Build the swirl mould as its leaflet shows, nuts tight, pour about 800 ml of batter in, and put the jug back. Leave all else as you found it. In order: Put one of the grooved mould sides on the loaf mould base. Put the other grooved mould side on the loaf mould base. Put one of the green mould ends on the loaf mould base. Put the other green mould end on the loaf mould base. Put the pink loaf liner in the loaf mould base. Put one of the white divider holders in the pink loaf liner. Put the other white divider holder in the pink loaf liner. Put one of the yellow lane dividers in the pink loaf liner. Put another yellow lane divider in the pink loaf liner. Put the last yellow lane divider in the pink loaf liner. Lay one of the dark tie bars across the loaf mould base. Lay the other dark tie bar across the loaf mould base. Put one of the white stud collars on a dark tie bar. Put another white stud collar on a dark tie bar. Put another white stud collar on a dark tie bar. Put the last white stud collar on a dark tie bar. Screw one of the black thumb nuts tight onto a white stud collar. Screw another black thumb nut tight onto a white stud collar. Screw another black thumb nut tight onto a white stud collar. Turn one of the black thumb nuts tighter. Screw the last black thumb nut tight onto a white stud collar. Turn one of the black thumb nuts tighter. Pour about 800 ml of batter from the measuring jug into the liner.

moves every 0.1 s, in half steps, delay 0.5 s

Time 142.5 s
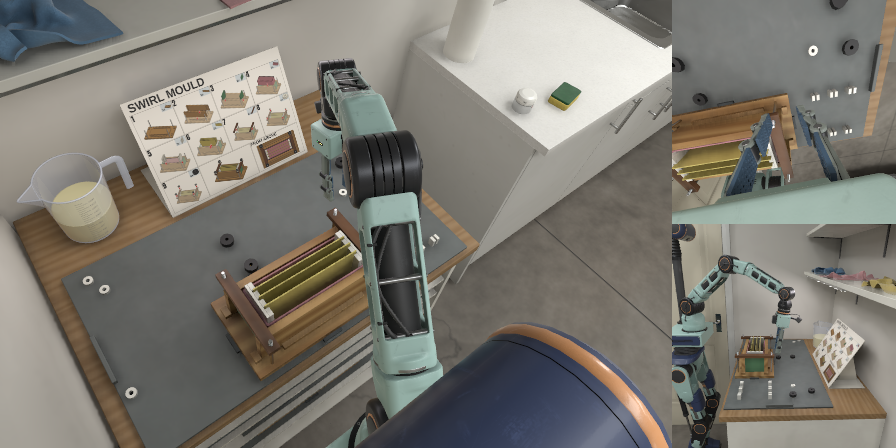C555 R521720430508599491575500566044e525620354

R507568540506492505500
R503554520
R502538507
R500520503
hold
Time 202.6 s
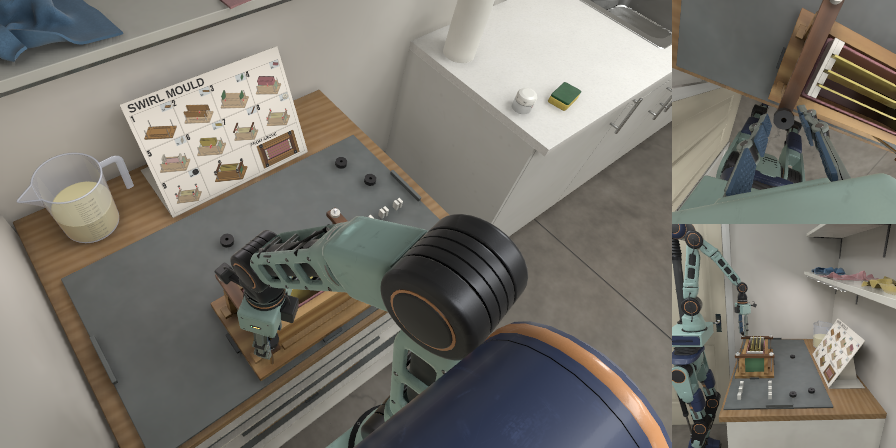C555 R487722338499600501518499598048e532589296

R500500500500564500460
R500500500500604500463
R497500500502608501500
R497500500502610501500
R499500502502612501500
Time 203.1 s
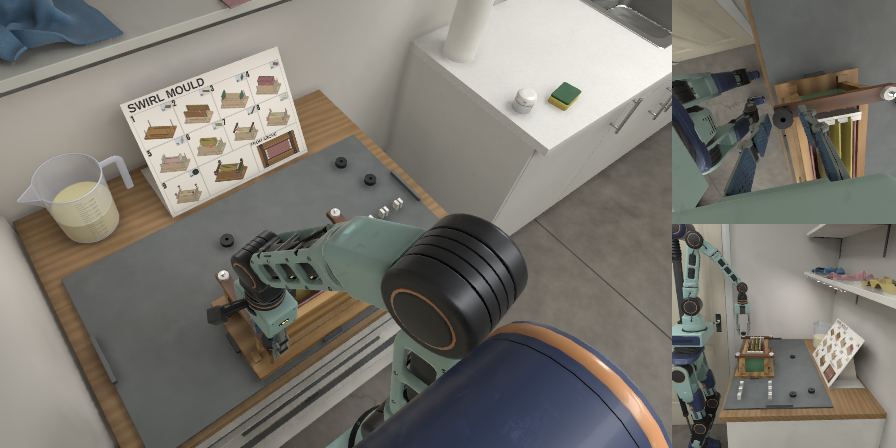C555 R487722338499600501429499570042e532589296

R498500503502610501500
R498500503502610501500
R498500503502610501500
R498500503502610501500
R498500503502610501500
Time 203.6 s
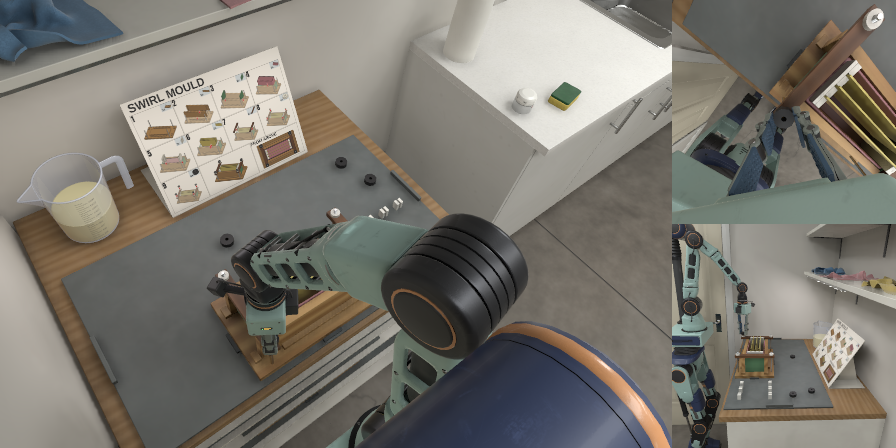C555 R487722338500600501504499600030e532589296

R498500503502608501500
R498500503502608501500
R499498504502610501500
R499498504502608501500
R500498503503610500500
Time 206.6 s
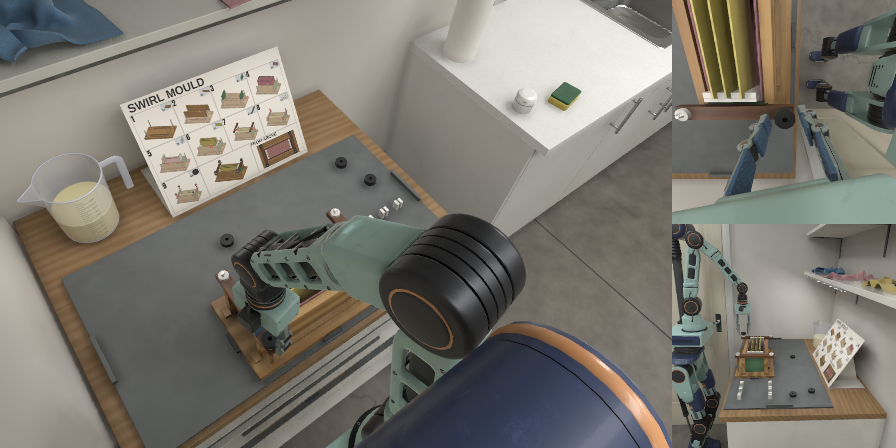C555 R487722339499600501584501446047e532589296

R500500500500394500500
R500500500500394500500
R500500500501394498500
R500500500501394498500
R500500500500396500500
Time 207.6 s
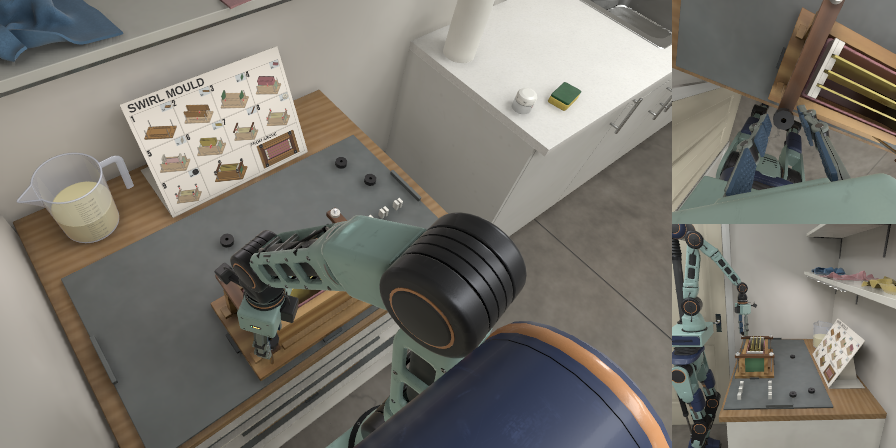C555 R487722338500600501517499598047e532589296

R500500500500564500460
R500500500500604500460
R499500502500610500500
R499500502500610503500
R499500502500612503500
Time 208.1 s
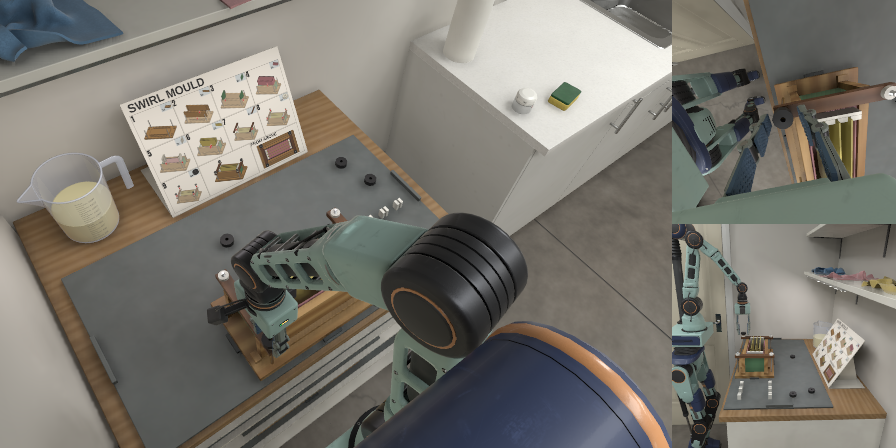C555 R487722338499600502431498572047e532589296

R498500503502610501500
R498500503500610500500
R498500503502610501500
R498500503502610501500
R498498503502610501500
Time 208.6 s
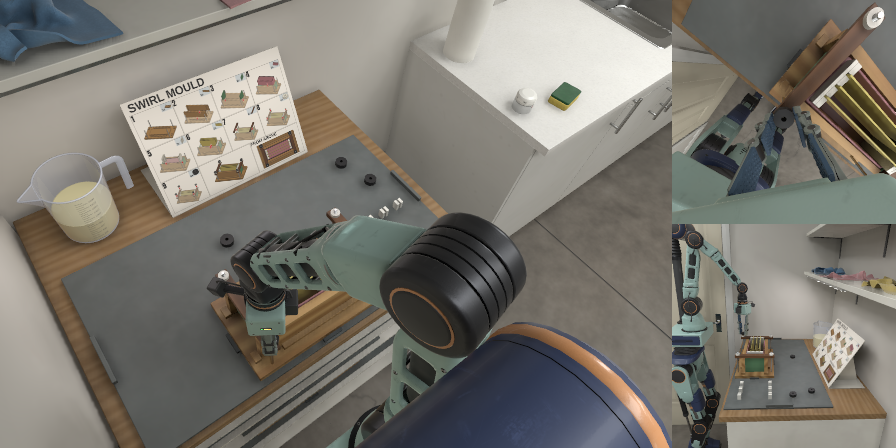C555 R487722338500600501505499600032e532589296

R498498503502610501500
R499498504502610501500
R499498504502608501500
R499498504502608501500
R499498504502610501500
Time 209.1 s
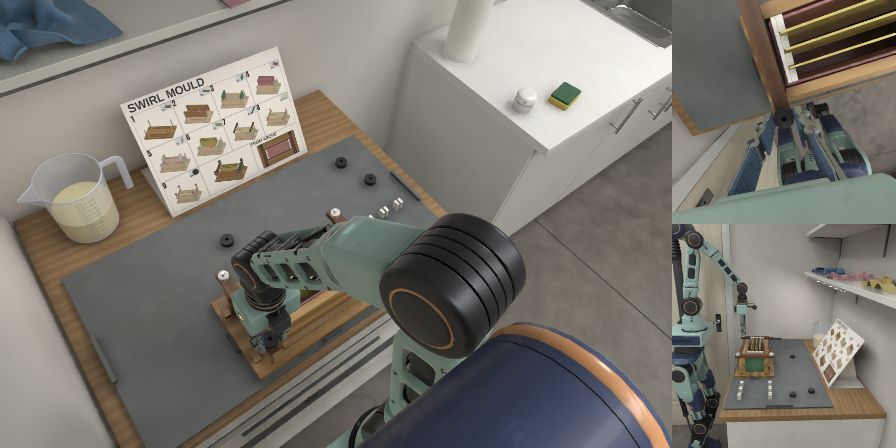C555 R487723338500600501588500548032e532589296

R500498503502610501500
R500498503502610501500
R500498503503610500500
R500498503503612500500
R500498503502608501500
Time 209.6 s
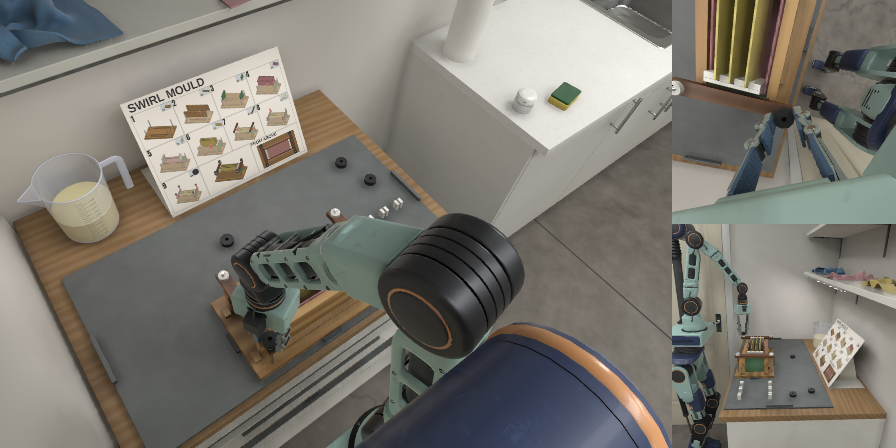C555 R487723338500600500587500451032e531589296

R500498503502602501500
R502498501502564501500
hold
hold
hold
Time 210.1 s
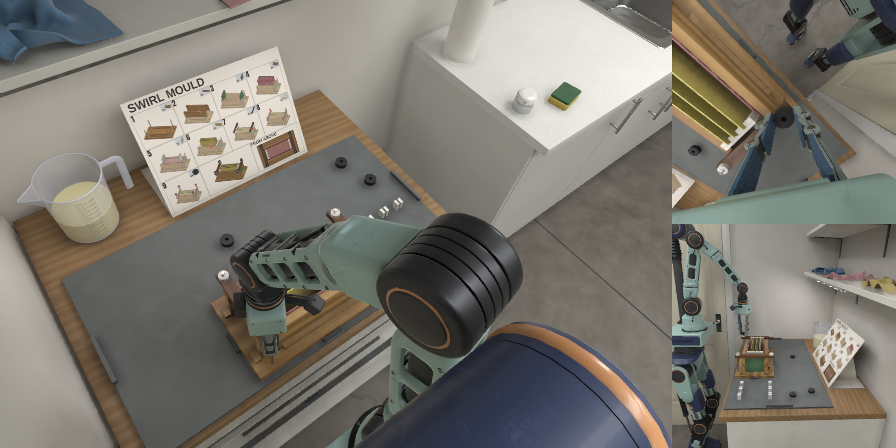C555 R487723338500600501503501400032e531589296

R502498501501500498514
hold
hold
R498500499
R498494499
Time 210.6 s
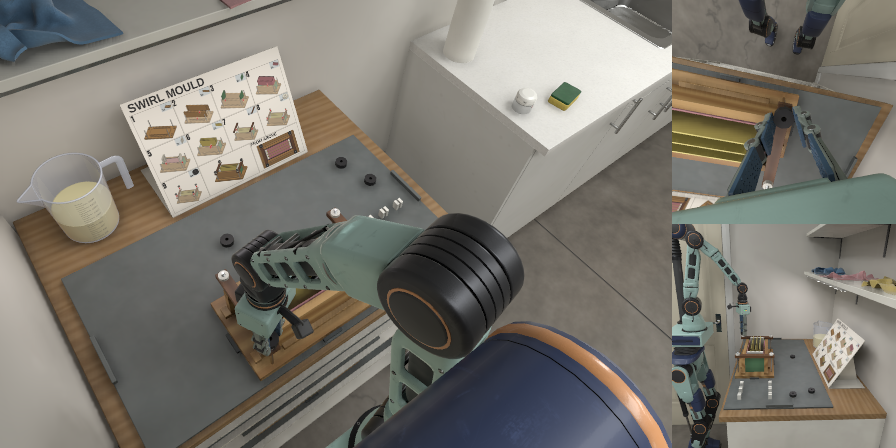C555 R487723338499600500456500410032e531589296

R500484500
R500472500
R500462500
R500462500
R500470500
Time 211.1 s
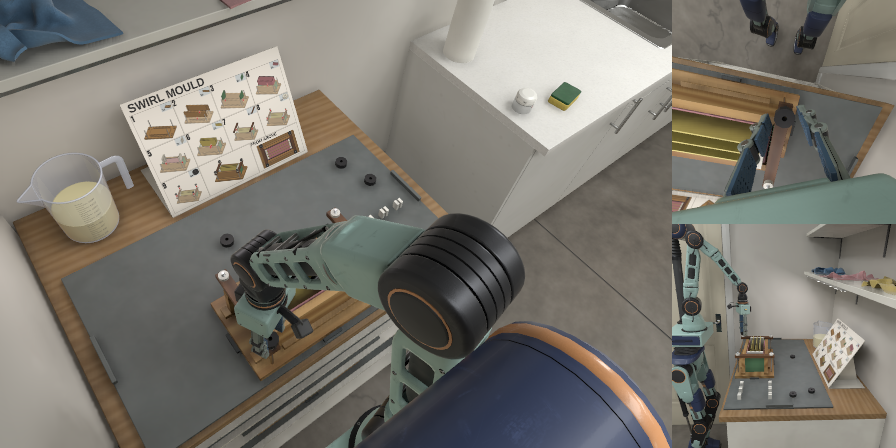C555 R487722338500600501456501410046e531589296

R500484500500500500500
hold
hold
R500500500
hold
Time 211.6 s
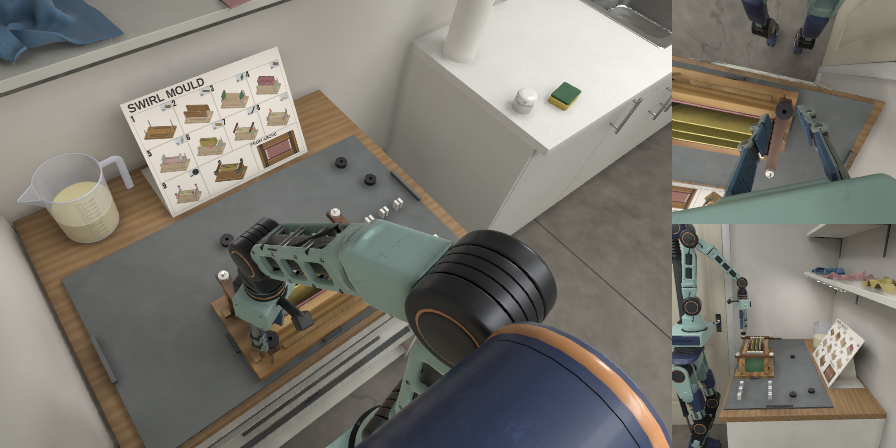C555 R487714338500600501456501410046e536588292

hold
hold
hold
Re507500508
hold
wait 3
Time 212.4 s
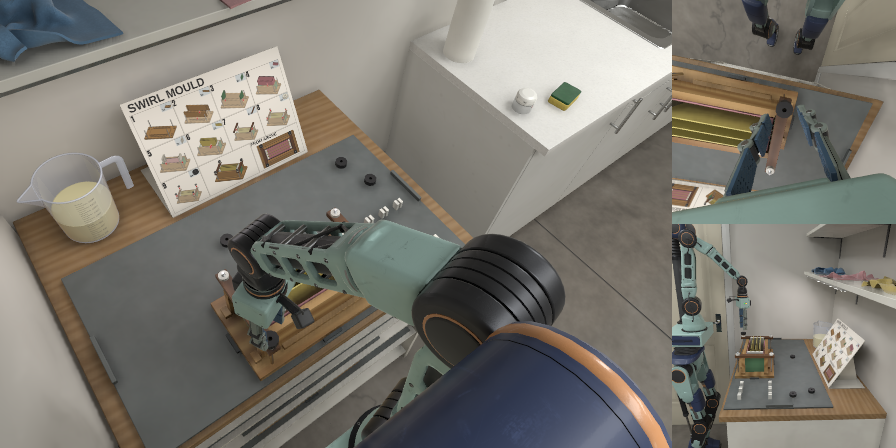C555 R487713338500600501456501410046e538588290

Re507500508
hold
hold
hold
hold
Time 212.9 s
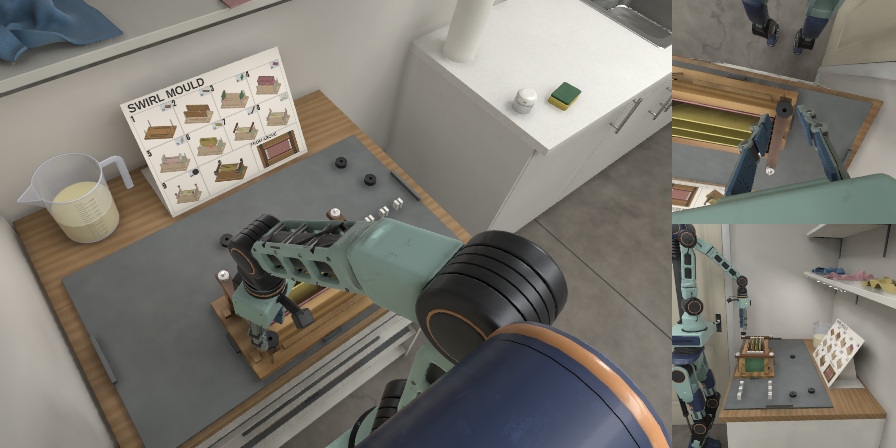C555 R487713338500600501456501410046e539588291

hold
B500498500
B500494500
B500489500
B500485500
B500480500
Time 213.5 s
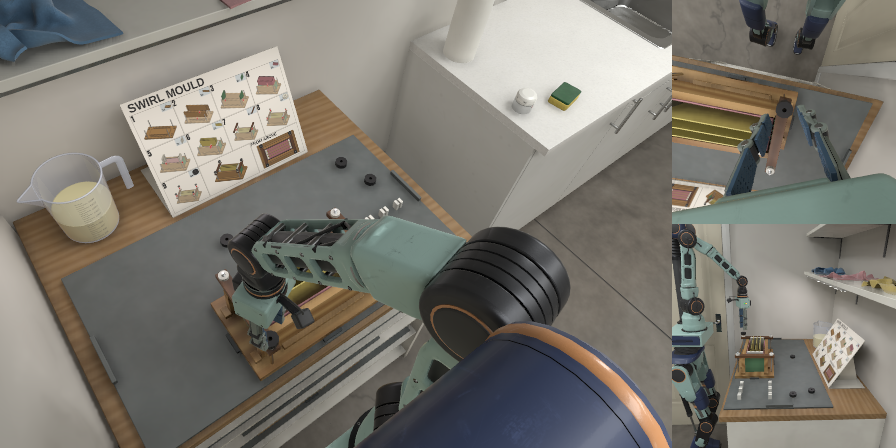C555 R487713338500600501456501410046e539588292

B500476500
B500473500
B500469500
B500467500
B500465500
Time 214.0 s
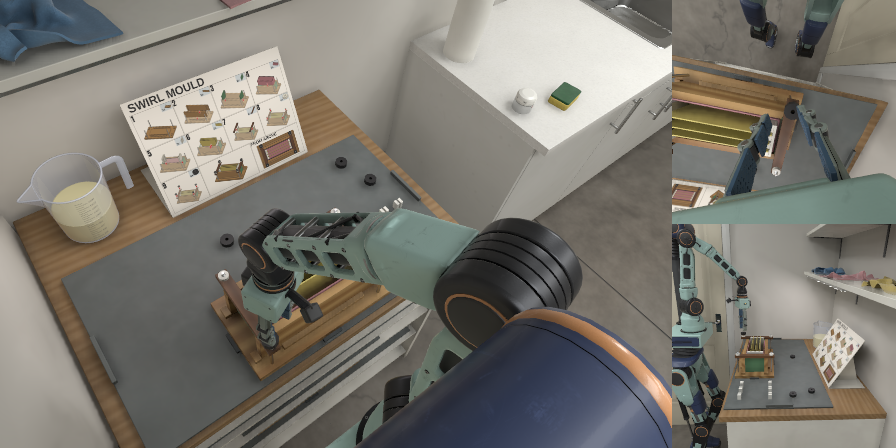C555 R491713341500600501456501410046e543588295

B500464500
B500463500
B500462500
B500463500
B499464500
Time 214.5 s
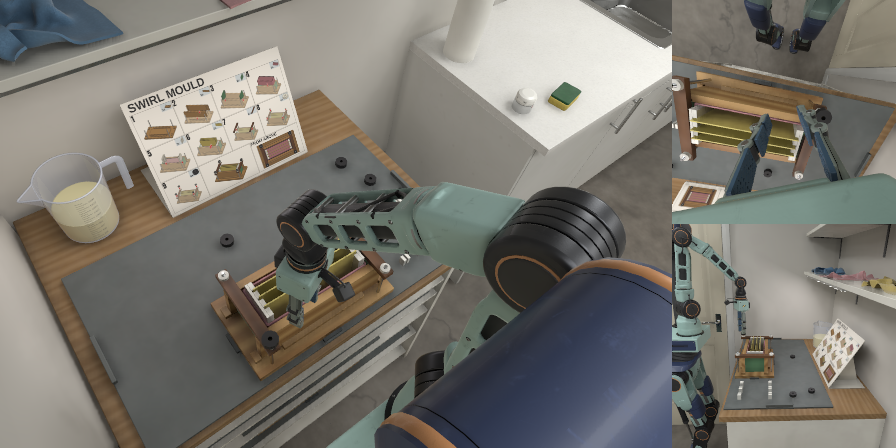C555 R504713351500600501456501410046e555588304

B499465500
B500468500
B501472500
B500475500
B500478500
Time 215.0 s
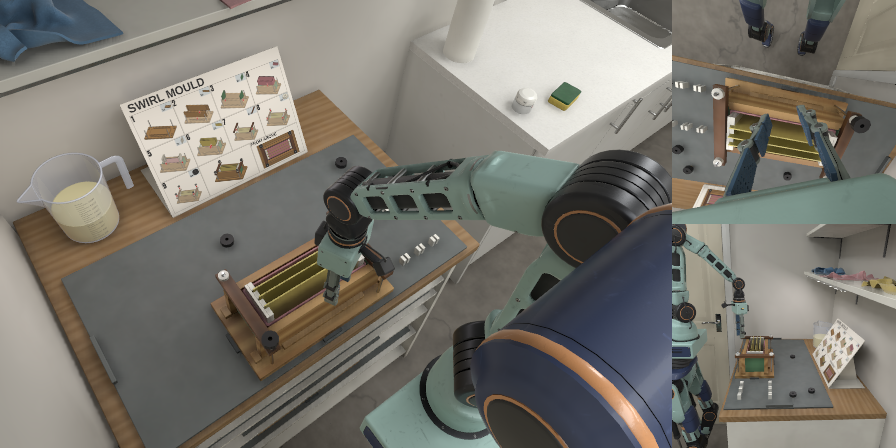C555 R522713364500600501456501410046e574588318

B500482500
B500487500
B500492500
hold
hold
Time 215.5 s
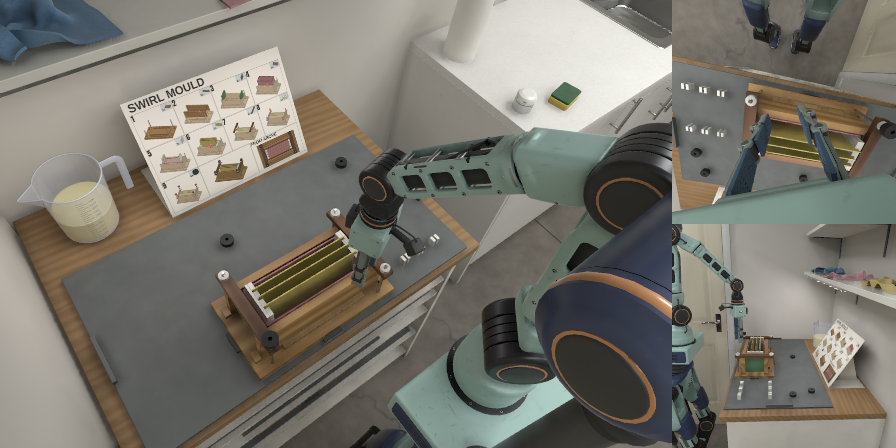C555 R533713372500600501456501410046e585588325

hold
R501504516500492500510
R504508535500480500500
R503516560500468500500
R506520579500458500500
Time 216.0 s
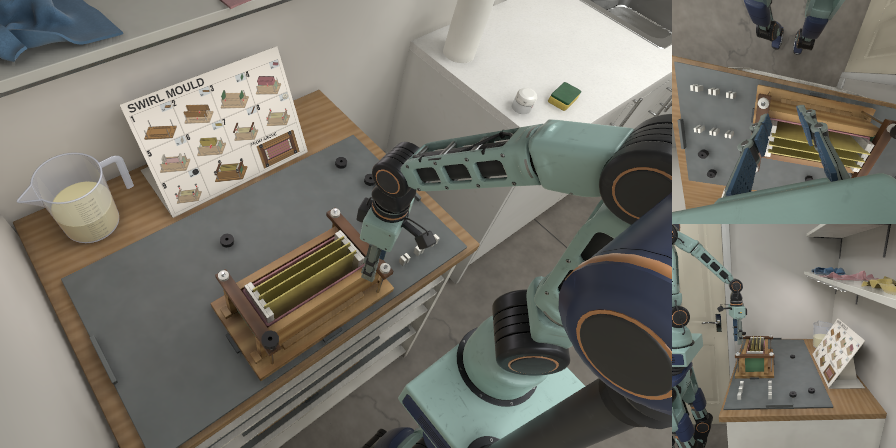C555 R537713375500600501456501410046e590588329

R505524594500450500500
R506526602500444500500
R508526603502442501500
R508526603502442501500
R508526600502444501500
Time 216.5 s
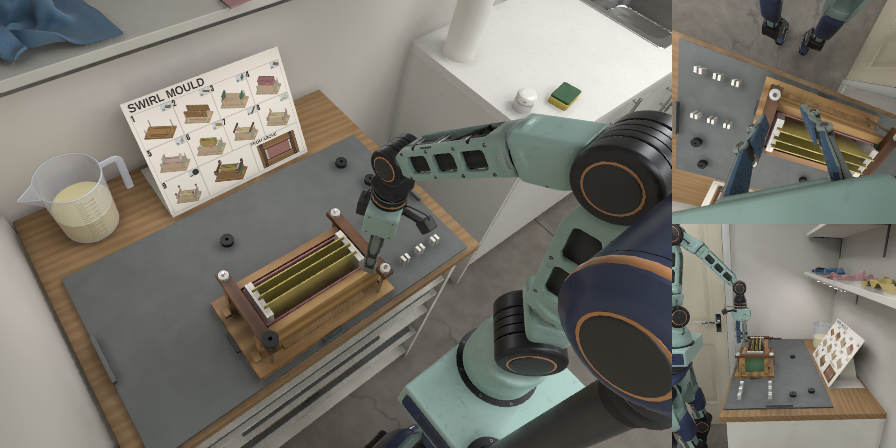C555 R538715384500600501472501404056e583589331

R508526603502442501500
R508526603502442501500
R508526603502442501500
R506526602503442502500
R506526602504442501500
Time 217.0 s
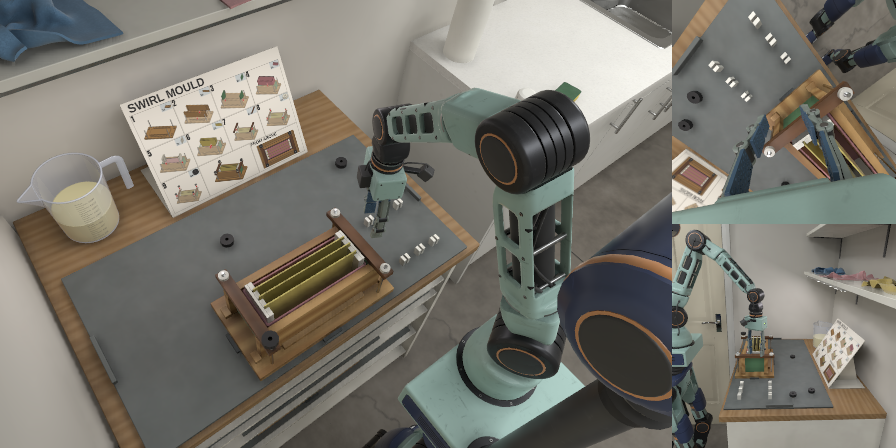C555 R540722411500600500523500403056e562595344

R506524602503444500500
R506526602502444501500
R508530600502444501500
R508536590502450501500
R503548567503462502500
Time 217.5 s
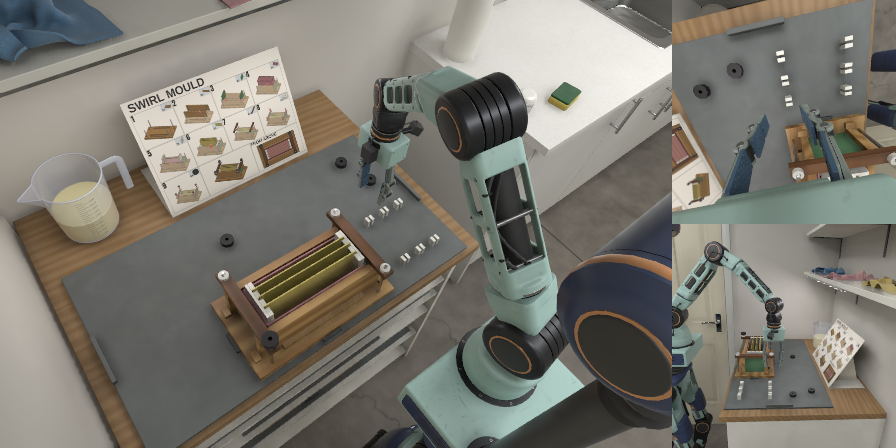C555 R543729439499600500569500428056e556607367

R502558541504478501500
R500550520503490500500
R498534506
R500516500
R501506498502500501500
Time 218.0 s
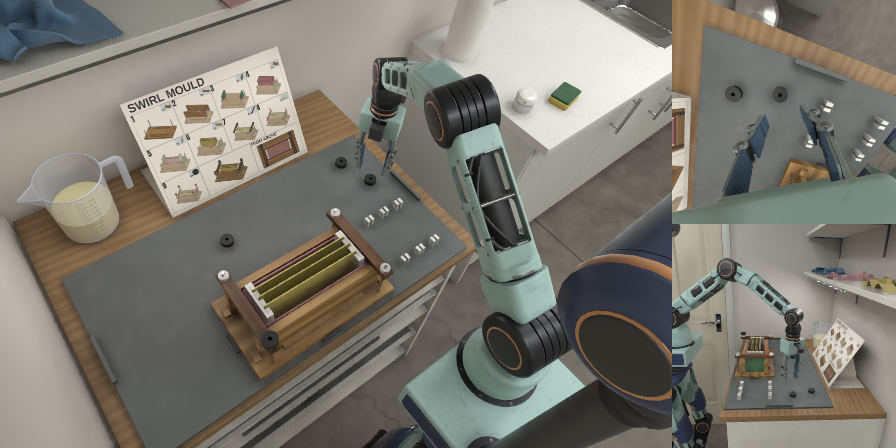C555 R545738465500600499595500469056e558624388

hold
hold
R503502500500492500500
R506508499501486498500
R507522500501488498500
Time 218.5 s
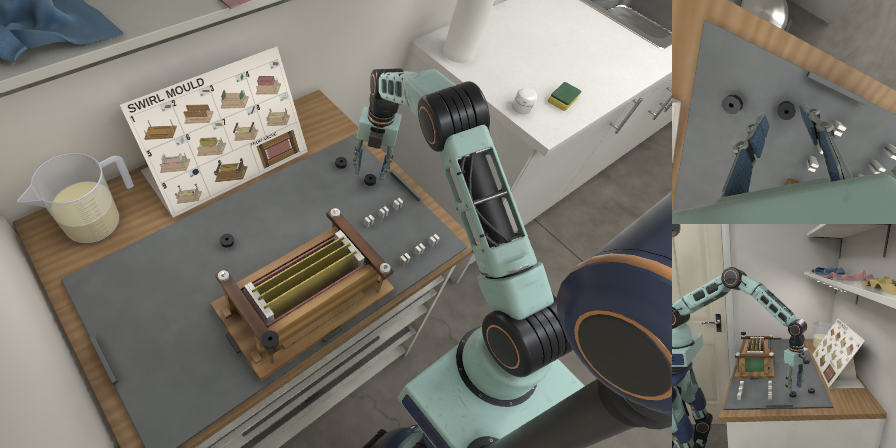C555 R545748469499600500597501476056e558632394

R503534500502494501500
R502534501
R500526500
R498514499
hold
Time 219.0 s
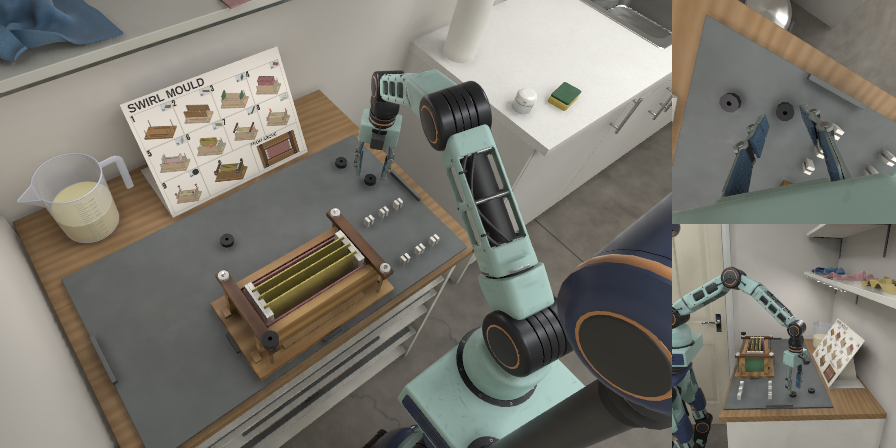C555 R546750469500600501599500483056e559633395

hold
R500500500500500500460
R502500501500500500460
R502500501500500500460
R500500500500500500460
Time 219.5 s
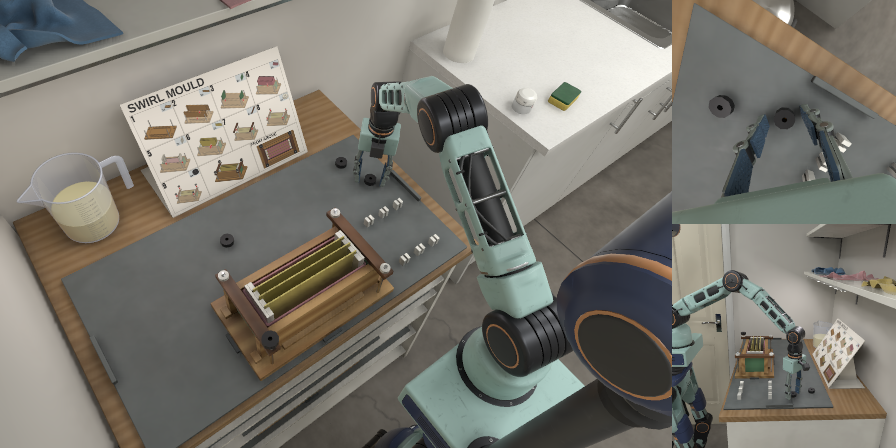C555 R546755468499600501599501484056e559635396

R500500500500500500464
hold
hold
hold
hold
hold
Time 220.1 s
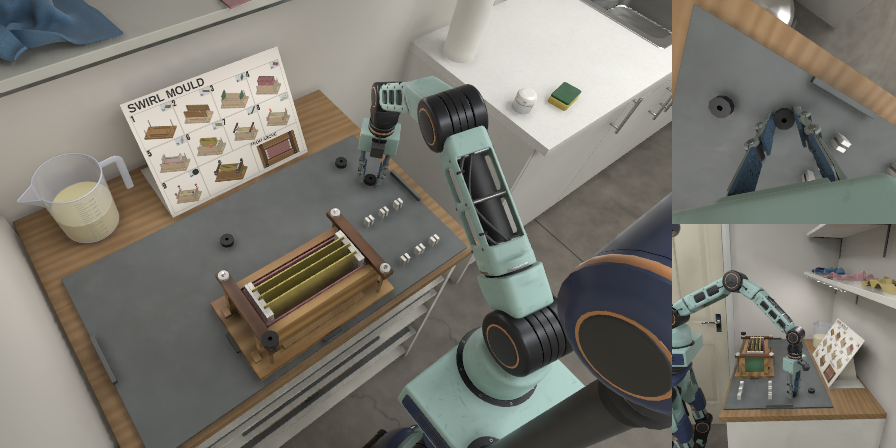C555 R546755469499600501599501484033e559635396

Re490502497
Re478506493
R498500499e469510492
R498500499e467512491
R500496500e471508489
R500482500e484496488
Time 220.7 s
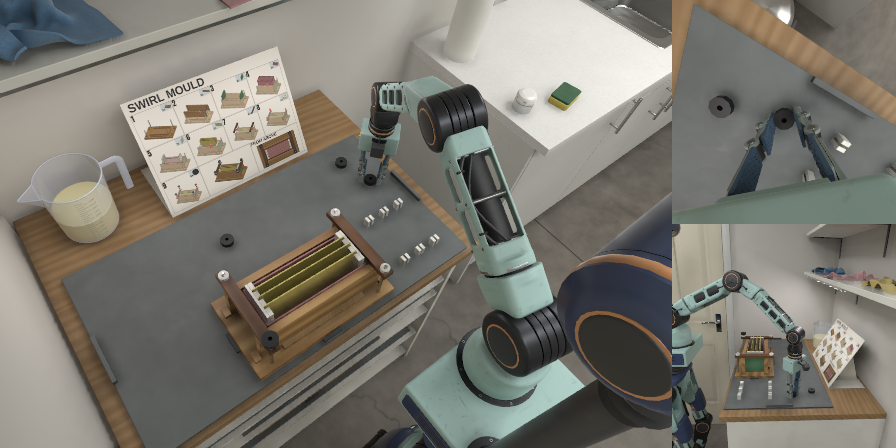C555 R547755469499600501599501484032e558635396

R499464494500496500500
R499444484500490500500
R501436468498480499500
R500440443498466499500
R501448418498452499500
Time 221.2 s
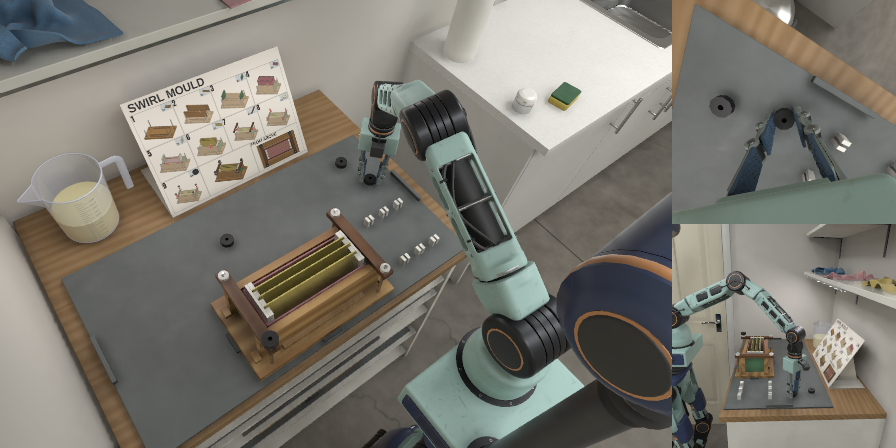C555 R546755469499600501599501484032e552637394

R500454406498444499500
R502456404498442499500
R502458404498440499500
R500458403498440499500
R500460403498442499500
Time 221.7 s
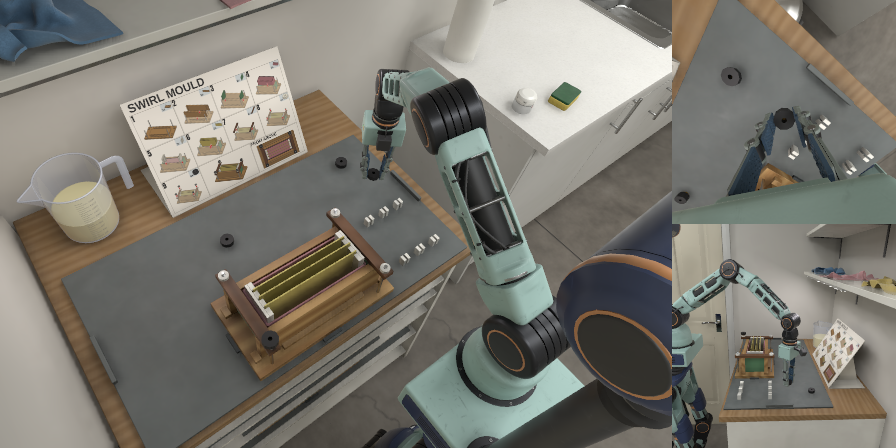C555 R546740459499600502600501504032e553625386

R500460406497442498500
R502460404497440498500
R502458404498440499500
R500458403498442499500
R500458403498442499500
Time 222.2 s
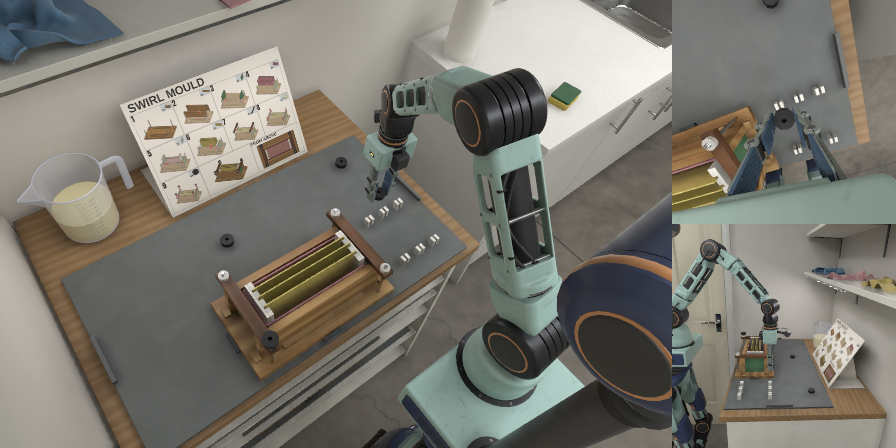C555 R546729433499600502583500555032e561605367

R500460403498440499500
R499462407497442498500
R501470411497444498500
R501486421498452499500
R499518447497468500500
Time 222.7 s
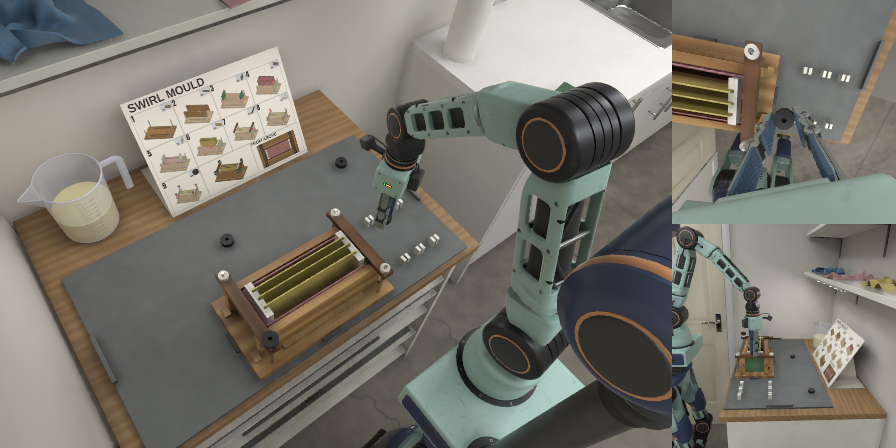C555 R546718407499600502542498591032e574593347

R499540472497482500500
R497544490
R500532497500498500500
R501516498
hold
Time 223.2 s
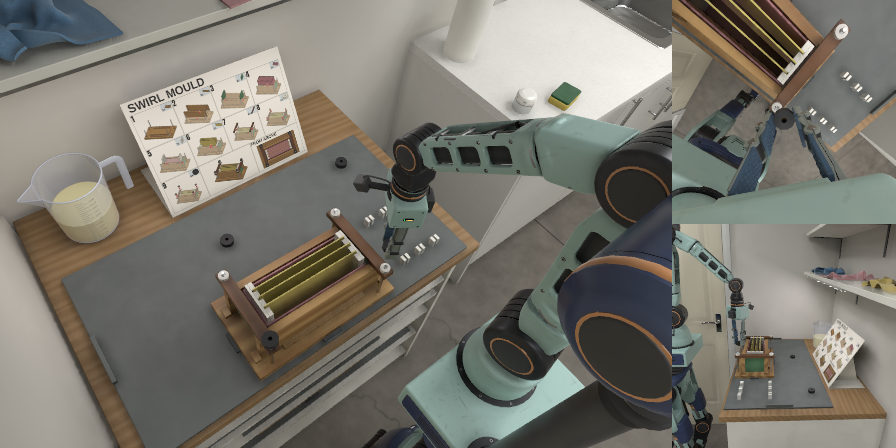C555 R546712383499600502492498600032e589588327

hold
hold
R499504502
R499510502498500499500
R499512502
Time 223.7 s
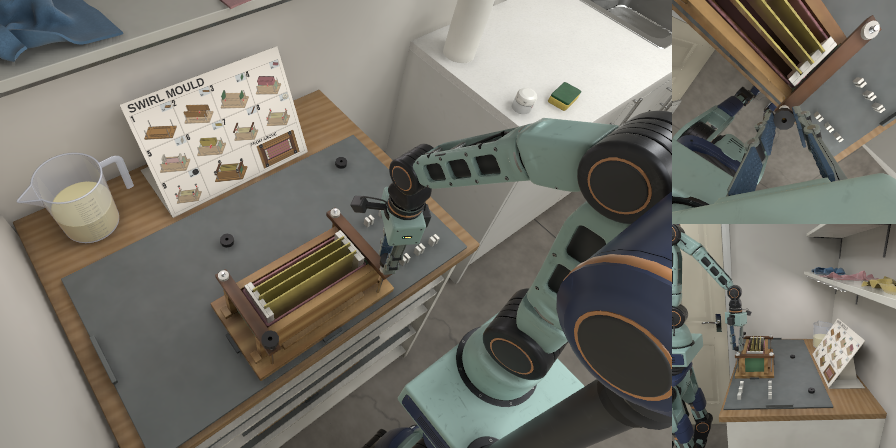C555 R546719382499600501488499599032e585589331

R499512502500508500500
R500508500502544501500
R499504502502582501500
R500500500500602500500
R500500500500604500500
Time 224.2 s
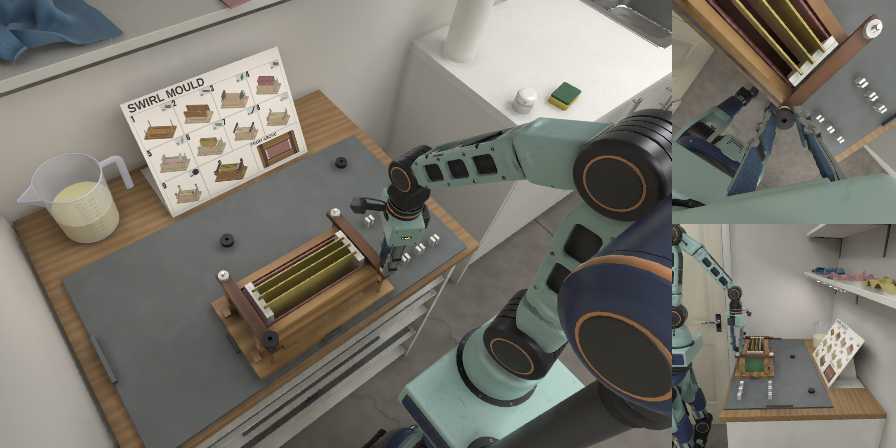C555 R546721382500600500488500599032e584589332

R500500500500604500500
R500500500500604500500
R500500500500606500500
R498500499500604500500
R498500499500606500500
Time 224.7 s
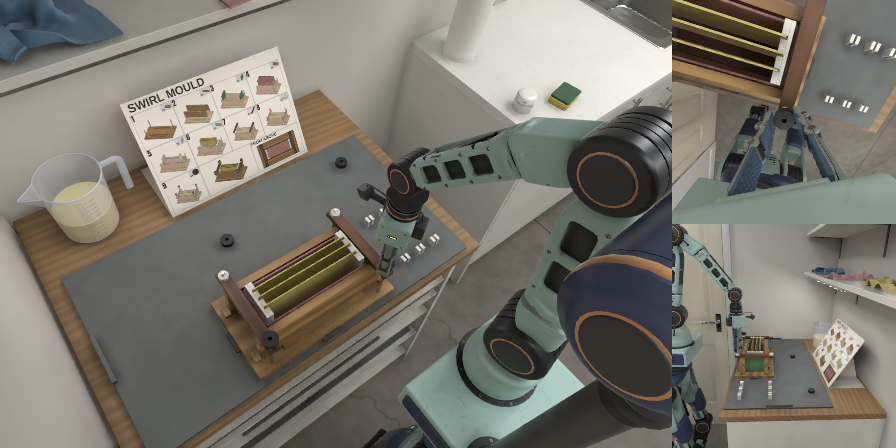C555 R546722382500600501547500588032e583589333

R498500499500604500500
R498500499500604500500
R498500499500606500500
R497500498500604500500
R496500499500606500500
